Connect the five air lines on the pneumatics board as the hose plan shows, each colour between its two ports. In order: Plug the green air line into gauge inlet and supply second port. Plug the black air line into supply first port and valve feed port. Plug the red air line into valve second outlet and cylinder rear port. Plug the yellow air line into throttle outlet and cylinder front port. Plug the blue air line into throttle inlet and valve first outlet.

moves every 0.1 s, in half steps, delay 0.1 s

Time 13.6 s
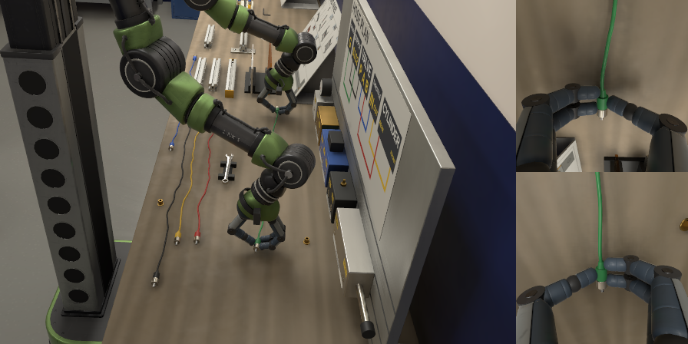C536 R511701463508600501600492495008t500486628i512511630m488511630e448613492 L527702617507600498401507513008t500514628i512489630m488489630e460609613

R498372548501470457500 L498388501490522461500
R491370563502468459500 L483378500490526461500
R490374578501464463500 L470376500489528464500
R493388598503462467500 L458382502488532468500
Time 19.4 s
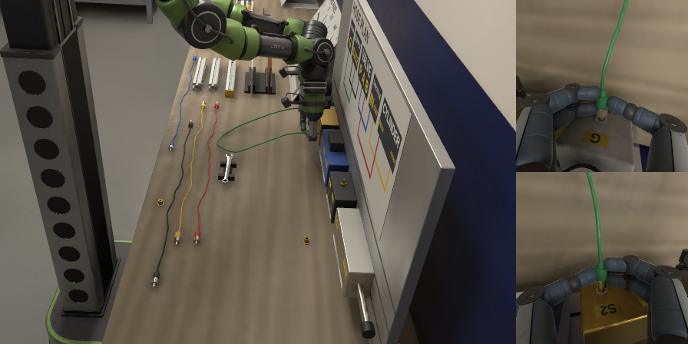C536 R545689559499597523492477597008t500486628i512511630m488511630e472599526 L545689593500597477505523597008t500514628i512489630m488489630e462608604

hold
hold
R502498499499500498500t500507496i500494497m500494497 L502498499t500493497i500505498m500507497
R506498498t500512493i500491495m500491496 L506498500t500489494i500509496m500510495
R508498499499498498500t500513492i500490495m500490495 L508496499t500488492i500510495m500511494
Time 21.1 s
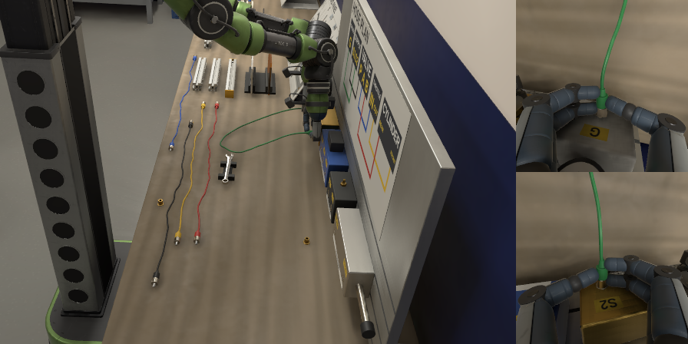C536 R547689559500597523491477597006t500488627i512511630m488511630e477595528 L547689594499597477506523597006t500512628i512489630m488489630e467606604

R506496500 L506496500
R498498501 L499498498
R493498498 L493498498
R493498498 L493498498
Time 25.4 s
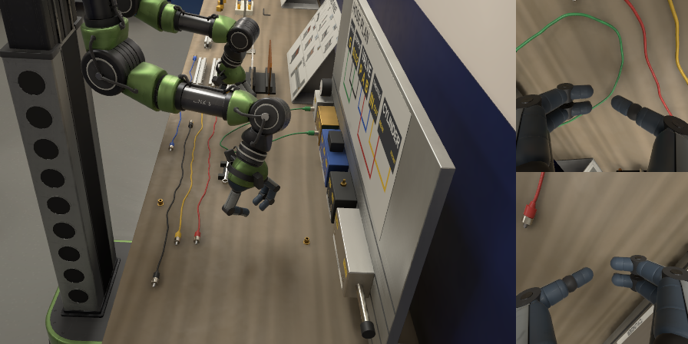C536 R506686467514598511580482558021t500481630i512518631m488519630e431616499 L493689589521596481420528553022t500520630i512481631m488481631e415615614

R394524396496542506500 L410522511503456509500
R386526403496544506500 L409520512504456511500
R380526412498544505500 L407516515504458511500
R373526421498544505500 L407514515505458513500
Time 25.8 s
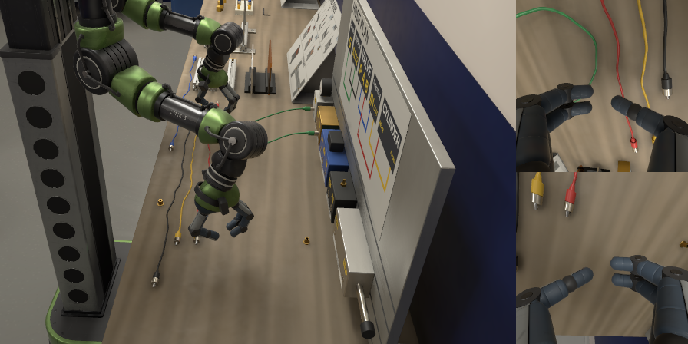C536 R488690449513599506592485536021t500481630i512518631m488519630e426616500 L478693591519597489407522531022t500520630i512481631m488481631e404613618

R368524429498544505500 L406512517507458512500
R365524439498544505500 L407510519507458514500
R377520454498540505500 L415508518507464514500
R397516468498534505500 L429504515507470512500
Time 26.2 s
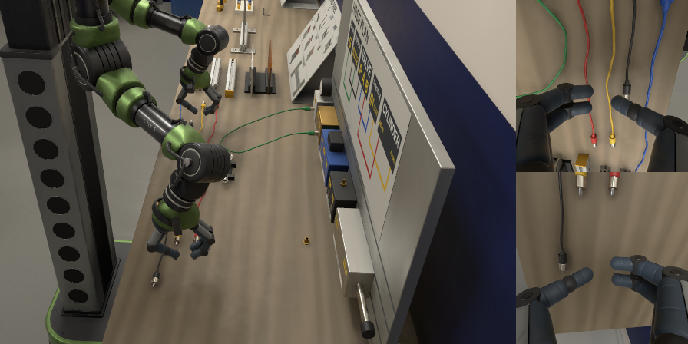C536 R468694439512599503598487514021t500481630i512518631m488519630e423616502 L464695593514599496402515510022t500520630i512481631m488481631e396611621

R423512481498526505500 L449502512505480509500
R447510489499518504500 L465502509504486505500
R468506495 L481502505
L488500502501496502500
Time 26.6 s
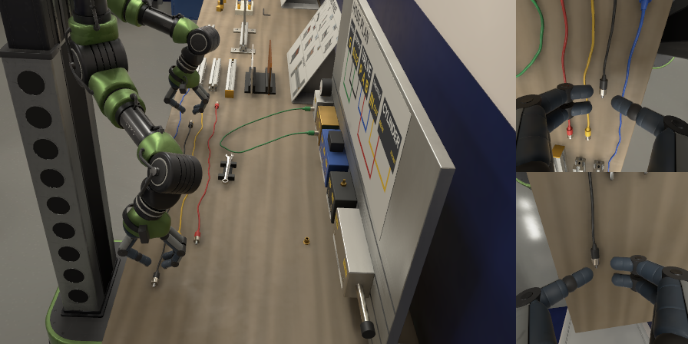C536 R459696436511599501599489503021t500481630i512518631m488519630e422616504 L458695595511599499401511502022t500520630i512481631m488481631e393610623

L494500502
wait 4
L500500500
R502498499 L503500501
L505500502
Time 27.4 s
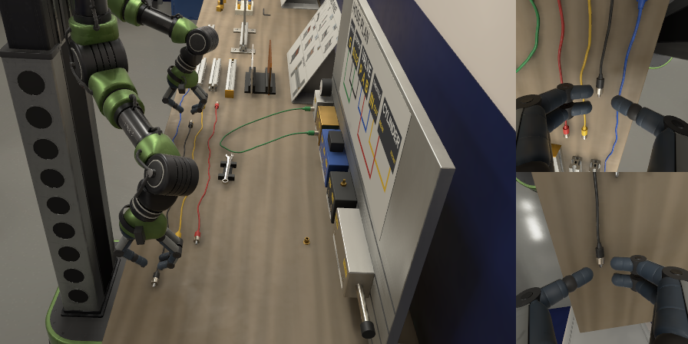C536 R457696436510599501599490502021t500481630i512518631m488519630e422616504 L457695595510599500401510501022t500520630i512481631m488481631e392609623

hold
hold
hold
hold
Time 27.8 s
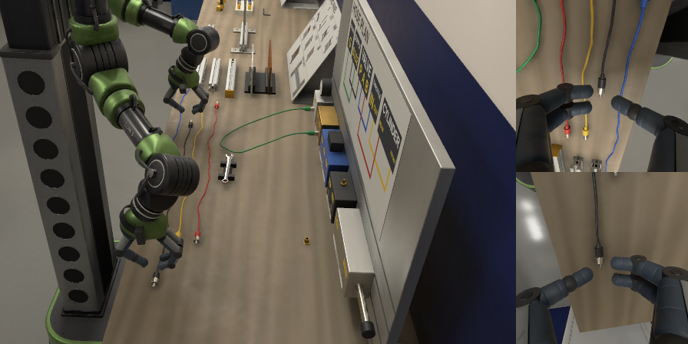C536 R458696436510599501599490502021t500481630i512518631m488519630e422616504 L458695595510599500401510501022t500520630i512481631m488481631e393610623

R499516504499502504500t500498500i500502500m500502500 L502518499500500506500t500502500i500498500m500499500
R502532510500502511500 L503536497500500511500
R501546515497504516500 L507550495502498516500
R501550515498504518500 L507554495502498516500m500499500
R500546511 L506548498501500515500
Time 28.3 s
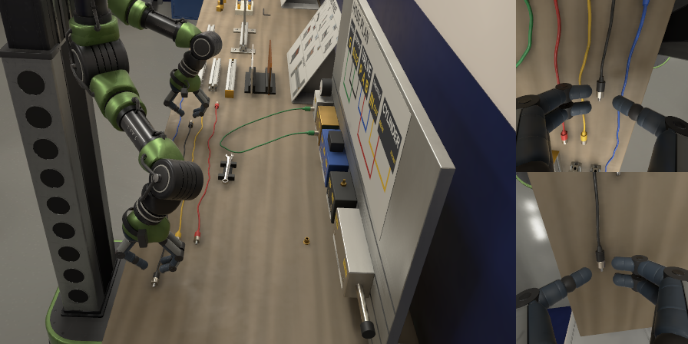C536 R458700437505600500600495501025t500479630i512520631m488521630e424616502 L458700595505600500400505501025t500522630i512480631m488480631e399612620

R500538506 L502540499
R499530503 L500530500
R497522503 L498524501
R496516501 L498516501
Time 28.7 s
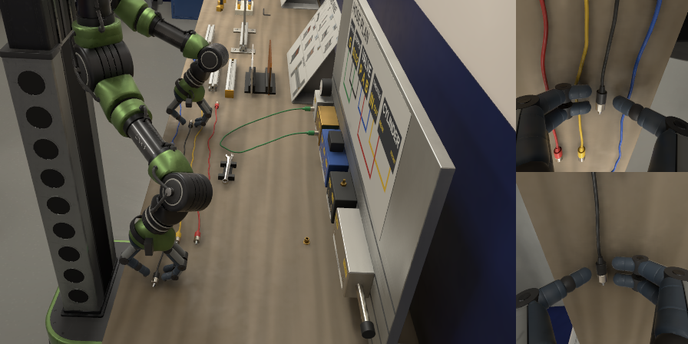C536 R458706438501600500600499500025t500479630i512520631m488521630e426616500 L459706594500600500400500501025t500522630i512479631m488480631e402613619

R498510501 L499512503
hold
R500504500
hold
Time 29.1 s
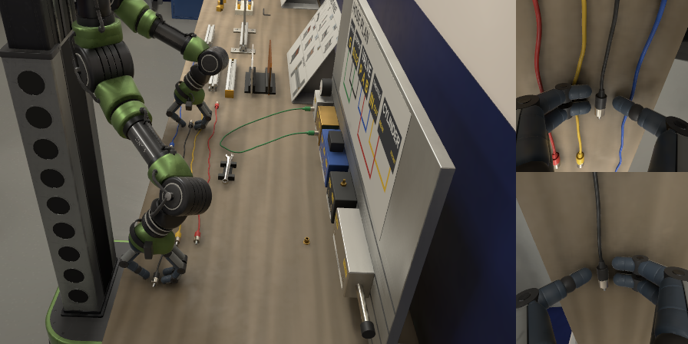C536 R457708438500600500600500499024t500479629i512520631m488521630e426616499 L458708595499600500400499501025t500521629i512479631m488480631e403613618

Rt500499501
R501502502500500500500
Lt500501502
Rt500498501
Rt500503501i500496500m500496500 Lt500497502i500504500m500504500
Rt500504501i500495500m500495500 L501502502t500496501i500505500m500505500
R503500501i500495500m500495500 Lt500496501i500505500m500505500
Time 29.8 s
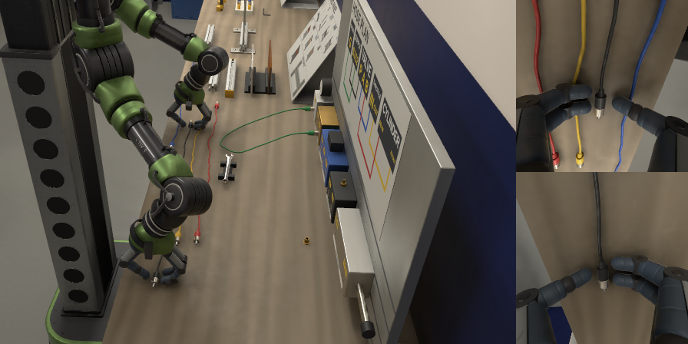C536 R457708438500600500600500499022t500480629i512519631m488519630e426616499 L458708595499600500400499501022t500520629i512481631m488481631e403613618

Rt500504501i500495500m500495500 L503504503t500495500i500505500m500505500
R503502501t500504501i500495500m500495500 Lt500496500i500505500m500505500
Rt500505500i500495500m500495500 L503504501t500496501i500505500m500505500
R500504500t500505500i500495500m500495500 Lt500498501i500505500m500505500
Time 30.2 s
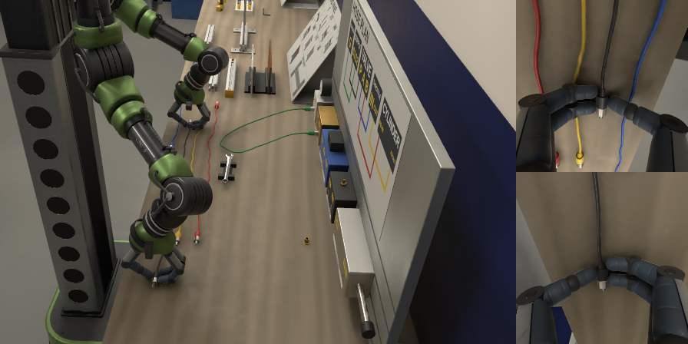C536 R458708438500600500600500499010t500485629i512512631m488513631e426616499 L458708595499600500400499501010t500515629i512487631m488487631e403613618

Rt500501500i500499500m500499500 Lt500499500i500501499m500501499
Rt500502498i500498498m500498498 Lt500497498i500502498m500502498
Rt500505497i500496497m500496497 Lt500494497i500504497m500504497
Rt500506496i500494496m500494496 Lt500494497m500505497
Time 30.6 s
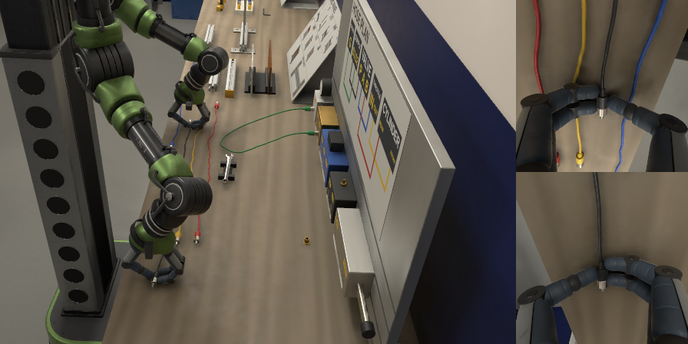C536 R458708438500600500600500499009t500486628i512511631m488512630e426616499 L458708595499600500400499501009t500514628i512488630m488488630e403613618

Rt500506497i500495497m500495497
Rm500495498 Li500505498
Lm500505498
hold
R500500500
R500496500 L500498500
R501488502 L500490500
R501476502 L500478500499500498500
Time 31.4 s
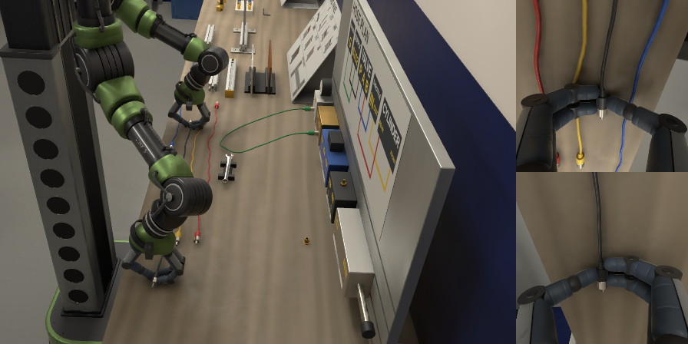C536 R458708438500600500600500499008t500487628i512511630m488512630e426616499 L459708595500600500400500501008t500513628i512488630m488488630e403613618

R502456506500496500500 L500462500500504494500t500497499i500503499m500503499
R504436511499488498500 L499444498499510485500
R504406522499480498500 L499418498498518477500
R504380535501474496500 L499392496495524470500t500496498
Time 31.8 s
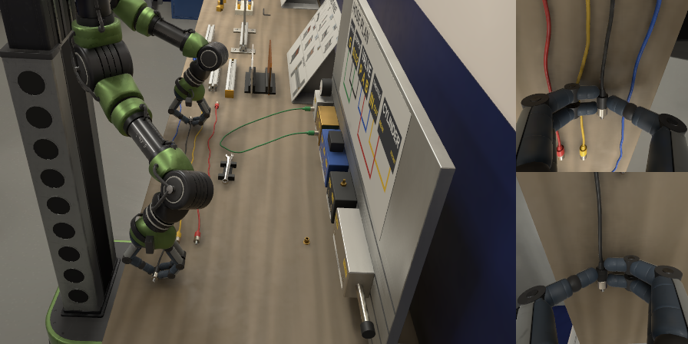C536 R459702439501600500600499502008t500487628i512511630m488512630e423616503 L459702595504600500400504503009t500514629i512488631m488488631e398612621

R510364545500470494500 L504376492492528467500
R521362556500468489500 L511368490490530465500t500495498i500504498m500504498
R542374568503464484500 L524374485488532466500t500494497i500505497
R564390577505462479500 L538384482485536469500m500505497
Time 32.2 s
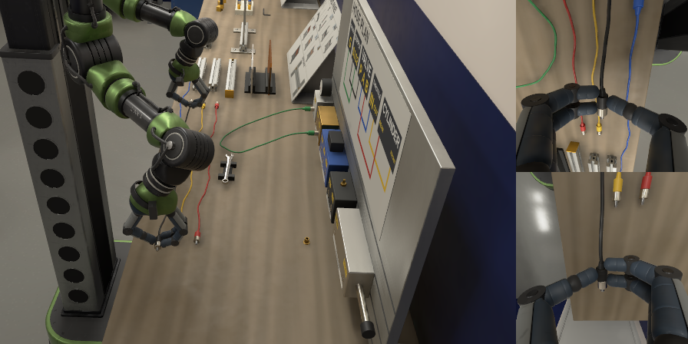C536 R461682445504600499598496518008t500487628i512511630m488512630e415615511 L460684593520598495404521517008t500514629i512488631m488488631e388607627

R586416584508460476500 L556402479482538473500t500494497
R599436590509460473500 L571418478480538475500
R604452598511460471500 L582434481481540477500t500496498i500504498m500504498
R604458605512462470500 L590442484484540478500
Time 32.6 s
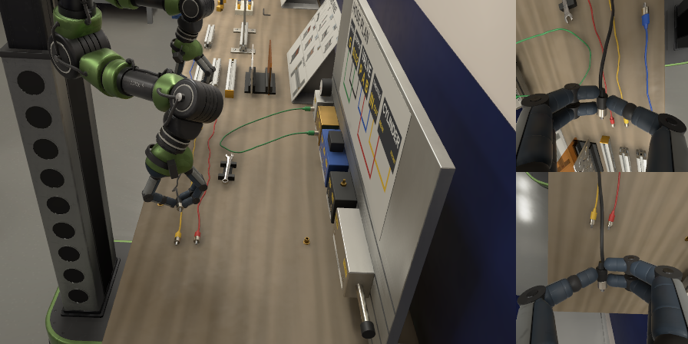C536 R471670456514599504593485534008t500487628i512511630m488512630e411614511 L467671590531594483411535530008t500513628i512488630m488488630e386606627

R597460614515462471500 L593446492485542478500m500503499
R590458618517462470500 L592446501488542479500
R580458626519462472500 L589448510491544480500
R571456631520462473500 L587450517495544481500
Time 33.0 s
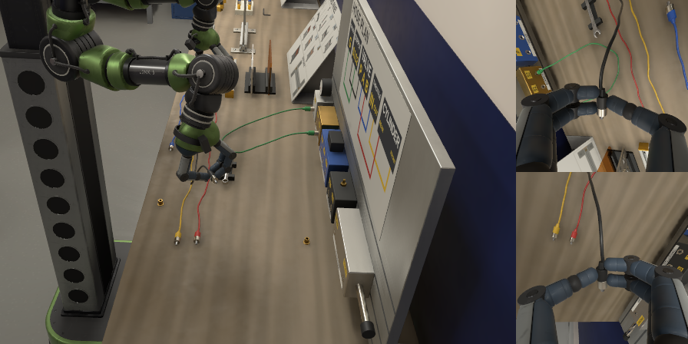C536 R488663475528595515579468552008t500487628i512511630m488512630e407614508 L483661588536587466426549547008t500514629i512488630m488488631e394610618

R560456636521462477500 L584462520498546482500
R553460640522460479500 L582476521503546484500
R551470641519456482500 L582496515507548489500
R553486638516452486500 L582512508512546491500
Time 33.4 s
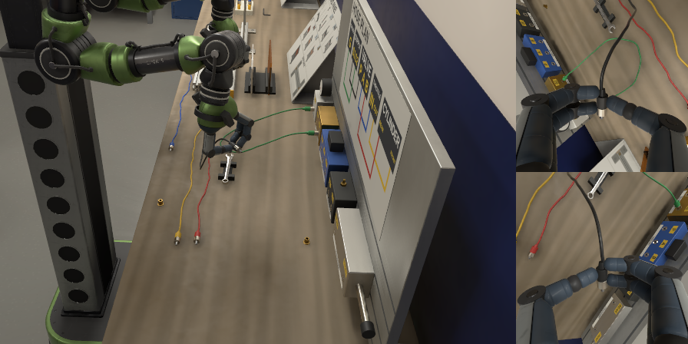C536 R497656496534589531563454563008t500487628i512511630m488512630e406614504 L496655591534583456444555562008t500514629i512488630m488488631e404614613

R560510629509448490500 L583532495516546496500m500504498
R567532614501446497500 L581546483519546499500
R574554597492448501500 L578558469522544503500t500495497m500505498
R578568580485448505500 L574564458523544504500t500494497i500505498
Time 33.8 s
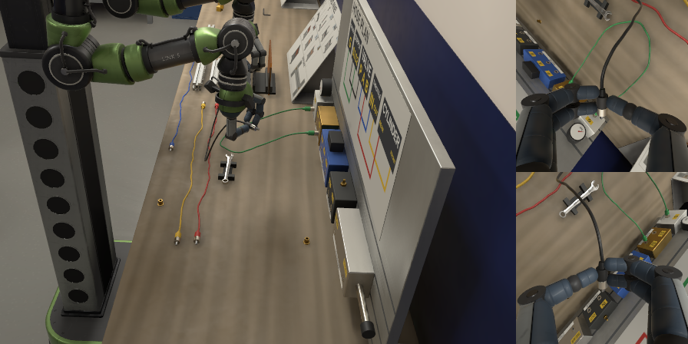C536 R506658515528586542543450575008t500487628i512511630m488512630e415615500 L508660590524586455462551577008t500514629i512488630m488488631e419616612

R577572570481450505500t500505498m500494497 L567564450523542504500
R573570565479450506500 L563562445523544504500
R568566564477452506500 L560558442523544504500
R566564565475452507500 L561558439523544504500
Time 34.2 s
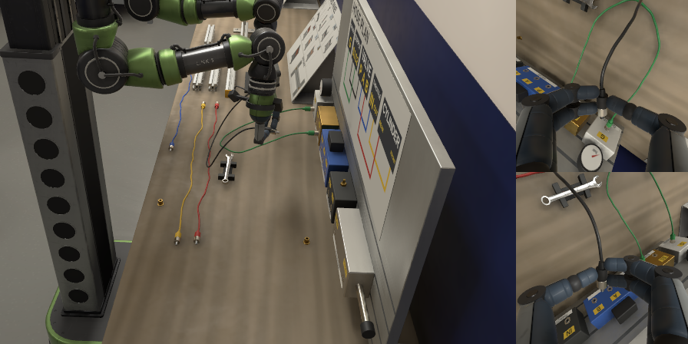C536 R516667525516590540525457587008t500487628i512511630m488512630e428616501 L518669584514591461478541588008t500513628i512489630m488488631e430616610

R573568567474452505500 L567562439523542504500
R582572566476454504500 L576568440521540505500
R581572553482464504500 L575566454517530505500
R576564538488474502500 L569560468511522502500
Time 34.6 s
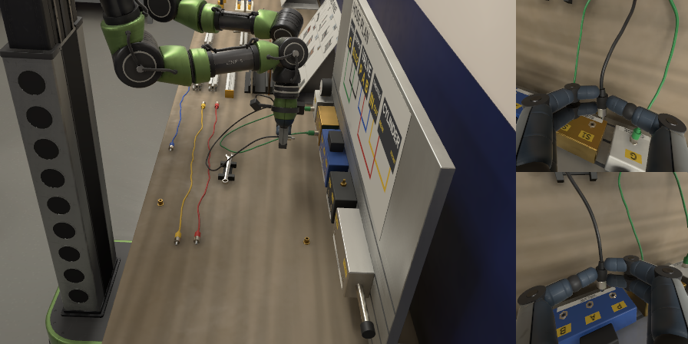C536 R529680535502596529501471596008t500486629i512511630m488511630e449612509 L530680575502596471500529596008t500513628i512489630m488488631e450612602

R559552521 L552546485
R541536508 L536534493
R522520503 L518518498
L508508499t500495497i500504498
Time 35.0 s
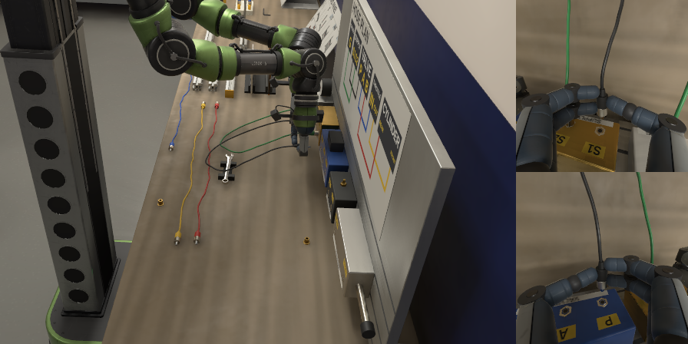C536 R538688539498597525493475596008t500486629i512511630m488511630e458609513 L538688572498597475506525597008t500513628i512489630m488488631e458609599

R502502499 Lt500496498m500504498
hold
hold
hold
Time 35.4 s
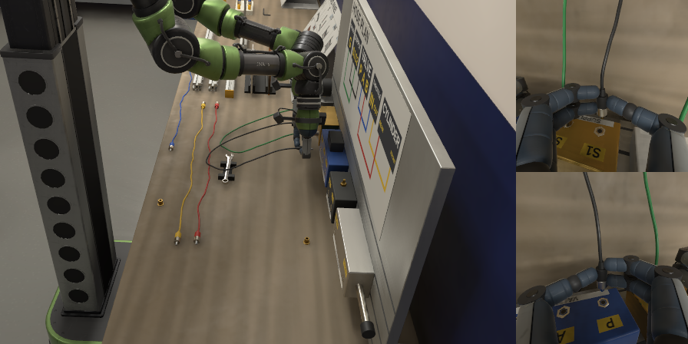C536 R539689539499597525493475596008t500486629i512511630m488511630e460608514 L539689572499597475507525597008t500514629i512488630m488488631e460608598

R506498500 L510498498
R515496501499500498500 L518496498499502498500
R520496501 L525496497
R518498502 L521498499
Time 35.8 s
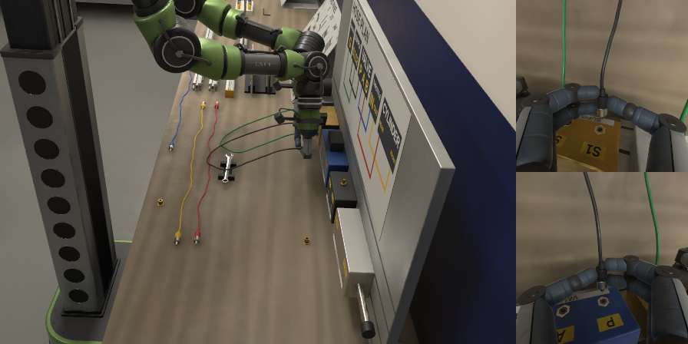C536 R541689539499597525492475597008t500486629i512511630m488511630e461608514 L541689572499597475507525597008t500514629i512489630m488488631e462607597

R511498500 L515498499
hold
hold
hold
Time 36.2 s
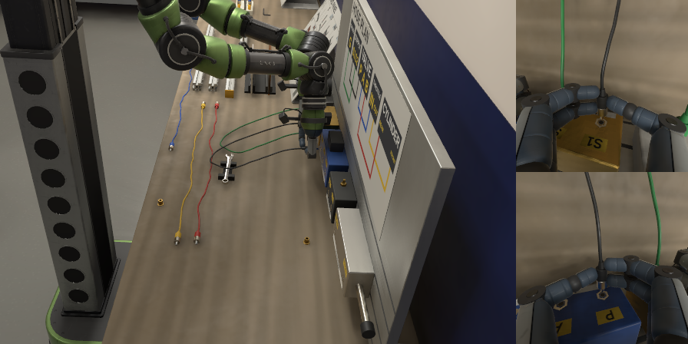C536 R543689539500597525492475597008t500486629i512511630m488511630e463607514 L543689571499597475507525596008t500514629i512489630m488488631e464606597

R498498501
hold
hold
hold
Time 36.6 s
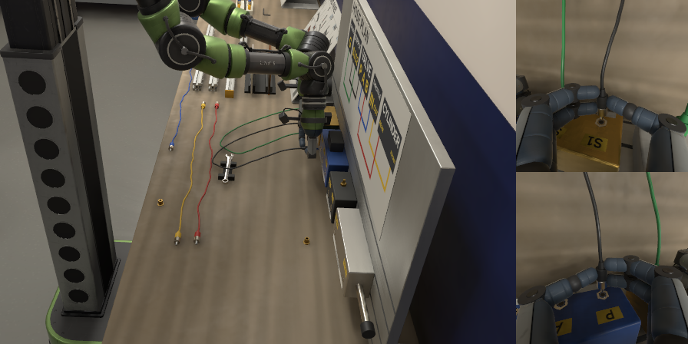C536 R543689539500597525492475597008t500486629i512511630m488511630e463607514 L543689571499597475507525596008t500514629i512489630m488488631e464606597

hold
R500498500 L499496498
R508498499 L506496500
R515498499t500506497i500496499m500495497 L515496499
R515498499
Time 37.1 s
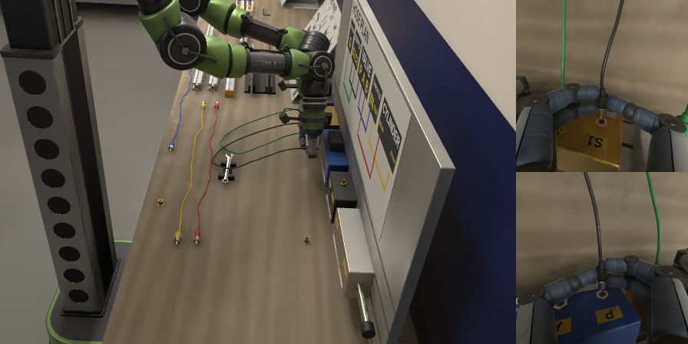C536 R543689539500597525492475597008t500486629i512511630m488511630e464606515 L544688571499597475507525596008t500514629i512489630m488488631e465606597

hold
hold
Lt500495497
R500498500 Lt500494497
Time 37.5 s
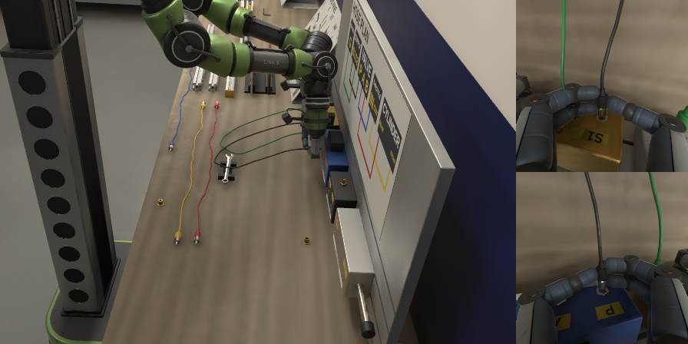C536 R545689539500597525492475597008t500487629i512511631m488512630e465606515 L545688571499597475507525596008t500514629i512488630m488488631e466605596

Lt500493496i500505497m500505497
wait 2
R502496499501500502500t500509494i500493496m500492495 L502498499t500490494i500508496m500508496
R504496501501500504500t500512492i500490494m500490494 L504498501t500487491i500510494m500511494
R508496499t500513492 L508498499i500511494
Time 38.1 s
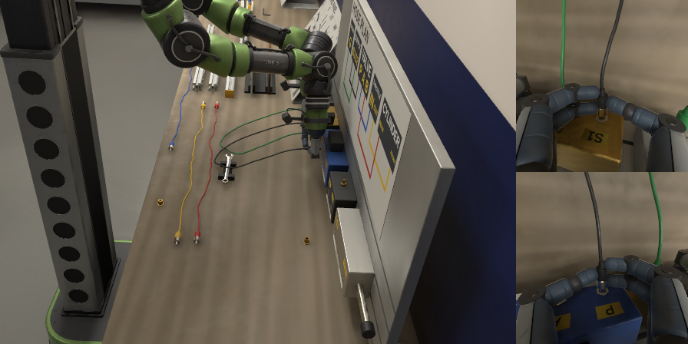C536 R545689539500597525492475597007t500487628i512511630m488511630e465606515 L545688571499597475507525596007t500513628i512489630m488489630e466605596

R511496500i500490495m500489494 L513498500
R515496501 L516496498499500498500
R519496499t500512492m500490495 L519496499t500488493
R522496501i500490494 L522496501
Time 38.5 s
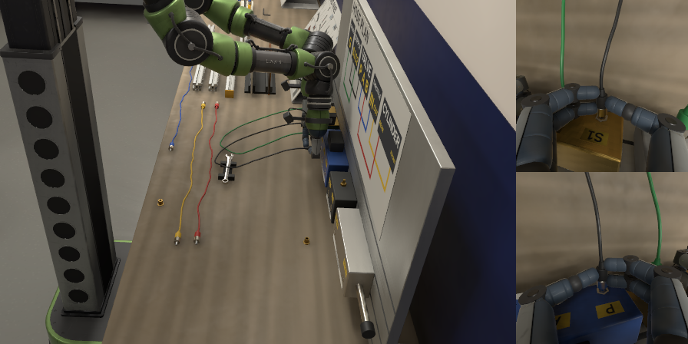C536 R545689539498597525493475596006t500488628i512511630m488511629e467604515 L546689571499597475507525596006t500512627i512489630m488489630e467604596

R523496500 L523496500
R527496499 L527496499
R530494500 L530496500
R532494499499500498500 L532496499
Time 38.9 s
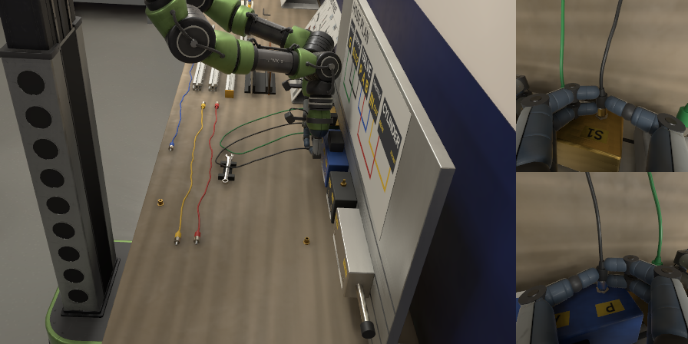C536 R546689539497597525493475596006t500488628i512511630m488511630e470603516 L546688571499597475508525596006t500512627i512488630m488489630e469603595

R530494500 L527498499
R525496499
R523494500
R515496501 L515496499
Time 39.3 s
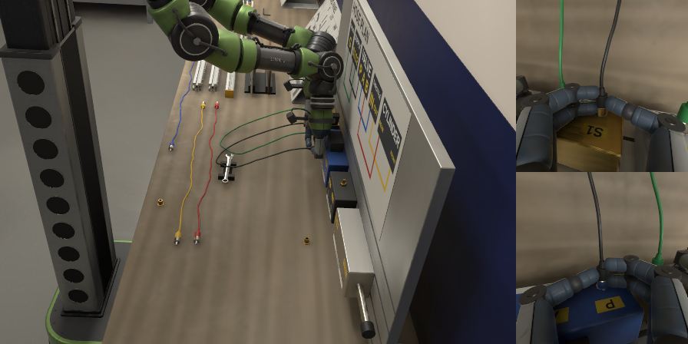C536 R547689539497597525492475597006t500488627i512511630m488511630e471602517 L547689571499597475508525596006t500512627i512488630m488489630e471602595

R506496500 L506496500
R498496501 L497498499
R492496501 L493498498
R492496501 L493498498
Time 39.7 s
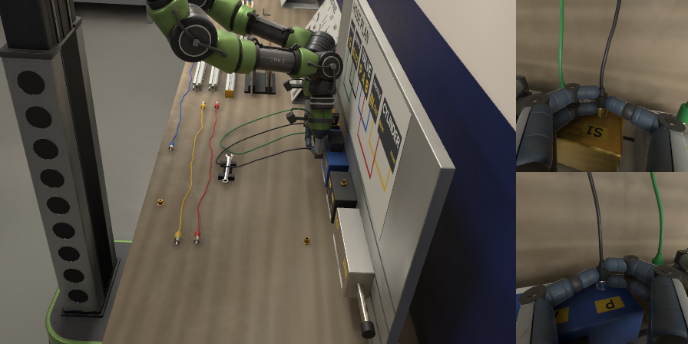C536 R547689539498597525492475597006t500488627i512511630m488511630e469604516 L547689571500597475508525596006t500512627i512489630m488489630e468604596

hold
hold
R494498500
hold
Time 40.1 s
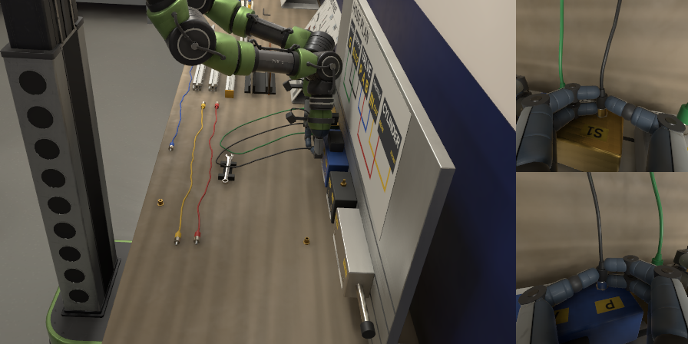C536 R547689539498597525493475597006t500488627i512510630m488511630e468604516 L547689571500597475508525596006t500512627i512489630m488489630e467605596

Lt500489494i500509495m500510495
Ri500490495 Lt500493496i500506497m500506497
R496498499t500508496i500494497m500494497 L497498499t500498499i500502499m500502499
R498496501t500499499i500502499m500502499 L500498500t500501500i500499500m500499500
R500496500t500493502i500507501m500507501 L500496500t500502500i500498500m500498500
R499494498t500493502i500508501m500507501 L500494500t500502500i500497500m500497500
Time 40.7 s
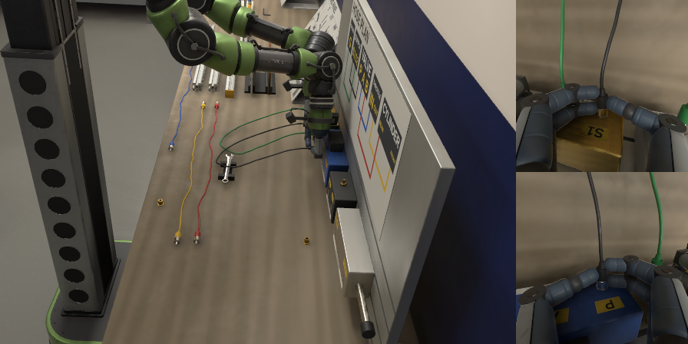C536 R546688539498597525493475597009t500486628i512512630m488513630e468604516 L547688571500597475508525596009t500514628i512488631m488488631e467604596

R499488496t500493502i500507501m500506501 L499488503t500503500i500496500m500496500
R498480494t500497500i500503500m500503500 L498480505t500505500i500495500m500495500
R486466492500504500500t500499500m500501500 L488468515500498500500t500504501
R471454489500510500500t500501500 L475456524500492500500t500502501
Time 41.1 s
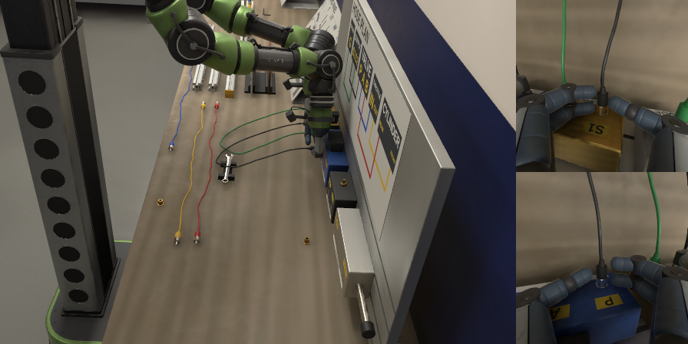C536 R546687539498597525493475597022t500480629i512519631m488519630e467605515 L547687572500597475508525596018t500518628i512483631m488483631e466605597

R446450492502522499500 L453452545500480500500
R424454496502536499500 L430456564498466501500
R413462500502546499500 L417464577499456503500
R409470501502552499500 L411472582499450503500
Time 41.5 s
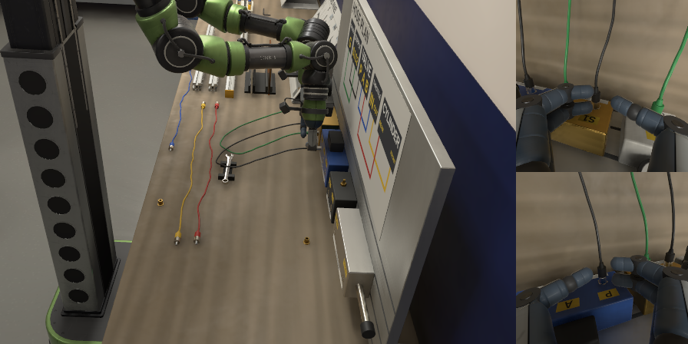C536 R539680538502597526504474597021t500480630i512519630m488519630e456610512 L541680578503597474497526597020t500519629i512482631m488482631e455610602

R411478501503554501500 L413478583499448503500
R415486499502554499500 L415484582499446503500
R419494500504554499500 L419490583501446502500
R424502502504554499500 L424496583501448502500
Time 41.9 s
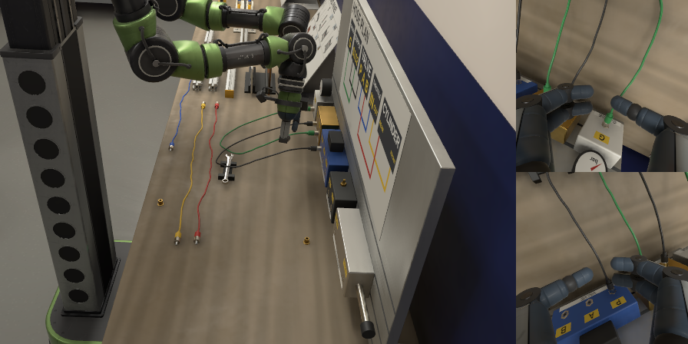C536 R528677538508596525527473592021t500480630i512519630m488519630e447613509 L529677589508596475474527593020t500519629i512482631m488482631e445614606

R432510506508554497500 L428506584501448502500
R437516508508554497500 L435512583499448503500
R441520507508554497500 L437518585499446503500
R442522504508554497500 L438520582501446502500
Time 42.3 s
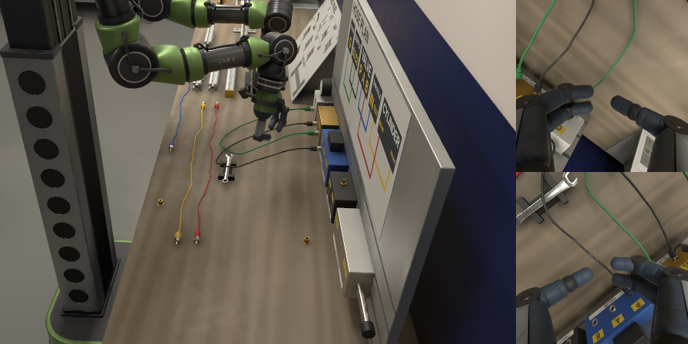C536 R517677538517595524552470580021t500481630i512519630m488519630e437615506 L518677602514596478450527582020t500519629i512482631m488482631e434616610

R441520500506554498500 L437522578500448500500
R437520497506554500500 L434520575500448500500
R435518496504554501500 L430520570500448500500
R431518493503554503500 L427518567501446502500
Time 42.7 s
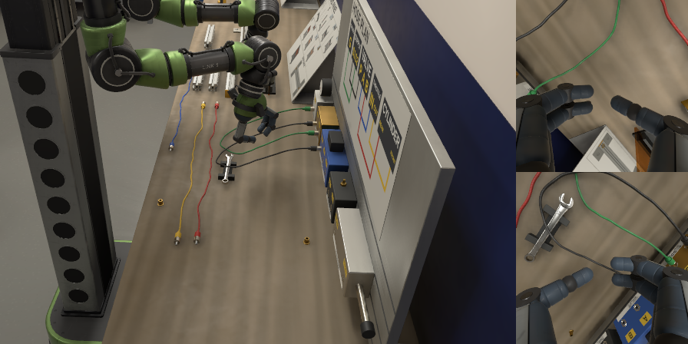C536 R508681539526594521574467559021t500481630i512519630m488519630e427616502 L508681616520596482427527563020t500519629i512482631m488482631e422616611

R430516489502554506500 L425516562501446502500
R428514488501554508500 L423514558501448504500
R426512484501554508500 L421514552503448503500
R422512484499554509500 L420512548503448503500
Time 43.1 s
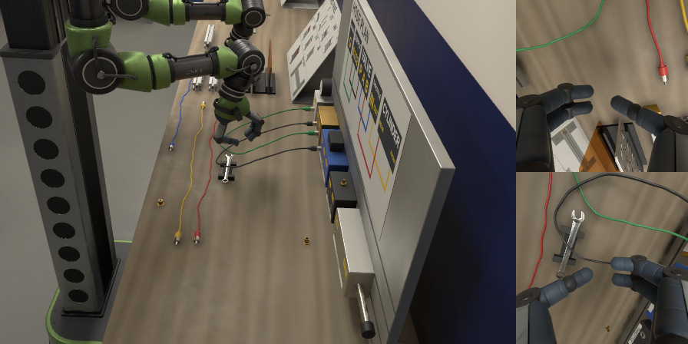C536 R497684537528595513588469535021t500481630i512519630m488519630e419616498 L497684625523597488412526540020t500519629i512482631m488482631e414615609

R418510481498552511500 L418510543503446503500
R418508481496552512500 L418508538501448504500
R425504483496544512500 L424506530501454504500
R437504485496538512500 L435504521501462504500
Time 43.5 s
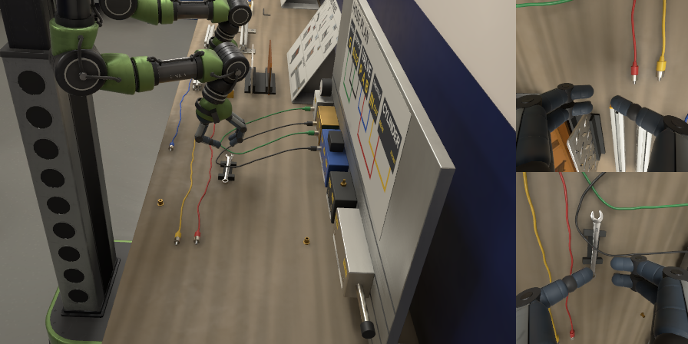C536 R485685534526597504596474509021t500481630i512519630m488519630e411615494 L485685632524597496404524514020t500519629i512482631m488482631e407614605

R453502487497526510500 L454502515501472502500
R467502491498518507500 L467502510501482502500
R481500494498510505500 L483500506501490502500
R490500497499506503500 L490500502
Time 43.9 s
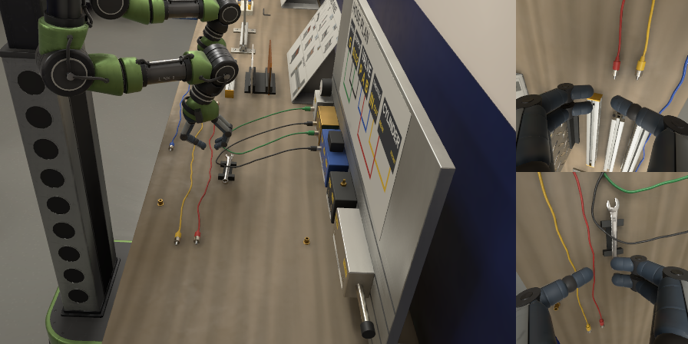C536 R478686532521598499598479496021t500481630i512519630m488519630e408614492 L478686634523597500403523500020t500519629i512482631m488482631e403613602

hold
L498500501500498500500
hold
hold
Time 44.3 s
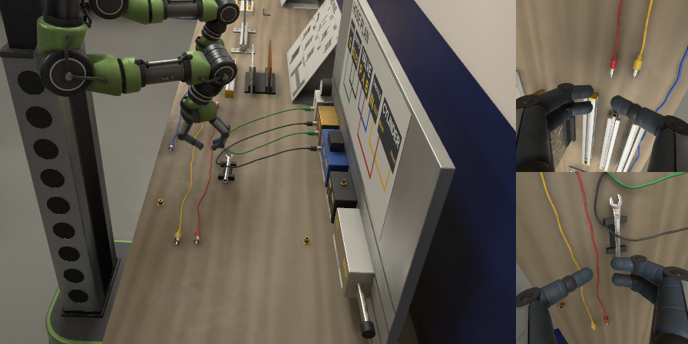C536 R478686532521598498598479494021t500481630i512519630m488519630e408614492 L477686635522597500403522499020t500519629i512482631m488482631e403613602

hold
B500493500
B499482500
L499498496 B498468500
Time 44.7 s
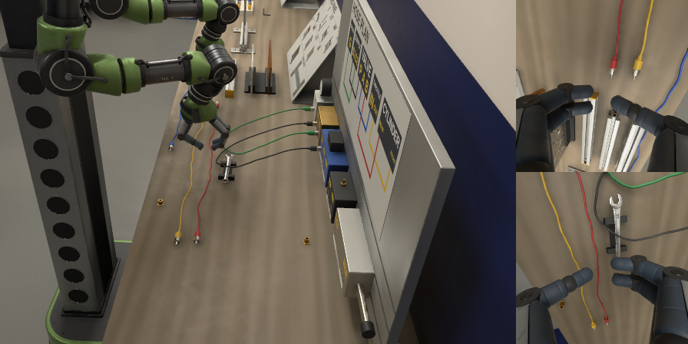C536 R477686531521598498598479494021t500481630i512519630m488519630e408614489 L477686634522597500403522498020t500519629i512482631m488482631e403613599

B497456500
B497446500
B496440500
B496436500
